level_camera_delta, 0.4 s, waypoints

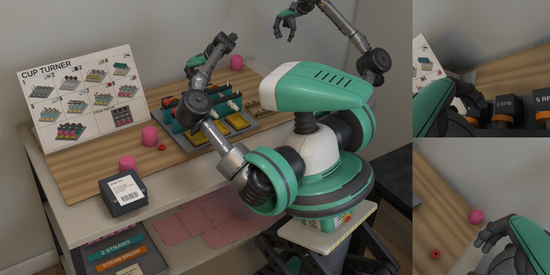R 299 792 1685, 0 100 0, -69 0 72, 35, tips 15 22 125, 24 72 126, 6 72 125, -10 40 66, -21 39 59. L -33 892 1530, -5 100 4, 85 6 -53, 43, tips 15 -18 124, 24 -76 126, 7 -76 126, -10 -41 66, -22 -39 60. Base. Camera 1064, 0 61 80, 100 1 0

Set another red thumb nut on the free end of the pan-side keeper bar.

R500500500500500500501t500500500i500500500m500500500l499500499 L439506402499438499500t500500500i500500500m500500500r500500500l501500499 B500500500
